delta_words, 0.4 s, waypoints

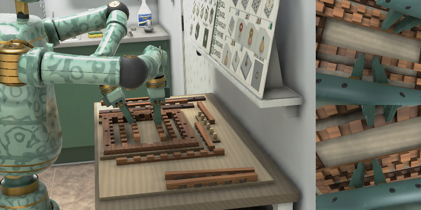R -30 539 1675, 1 100 3, -12 -3 99, 20. L -123 539 1702, 44 90 3, 11 -2 -99, 20. Base. Camera 606, -2 28 96, 100 5 0

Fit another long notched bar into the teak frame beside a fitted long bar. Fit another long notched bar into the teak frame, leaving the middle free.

R down 8 near 3 tipnear 1 close 20 L down 8 away 3 close 20 B500500500
